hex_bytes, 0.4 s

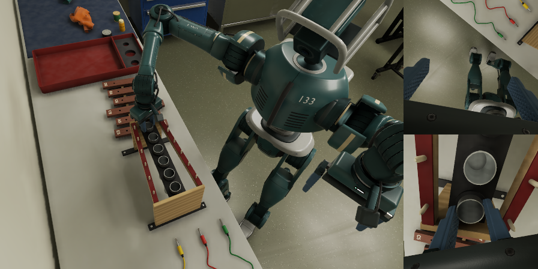R -121 837 648, 0 100 2, -64 1 -77, 35. L 321 506 218, 0 100 0, -76 0 65, 110. Base. Camera 1029, 8 80 59, 100 -10 0

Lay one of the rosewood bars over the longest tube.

8067FF82A80080080097C800800800800800800000800800800
